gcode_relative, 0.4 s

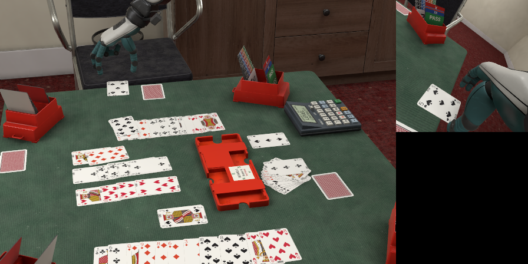R 1028 -537 47, 3 0 -100, 100 -4 3, 74, tips 15 3 124, 23 91 126, 6 91 125, -10 40 66. Camera 1093 1008 735, -16 -85 -50, -98 19 0

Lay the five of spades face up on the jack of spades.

G91 G1 X0.2 Y-0.2 Z-10.2 A0.0 B0.0 C0.0 S72.1
M100 (thumb) 0.0 -2.4 0.0
M100 (index) -0.1 -1.0 0.0
M100 (middle) 1.0 -1.5 0.0
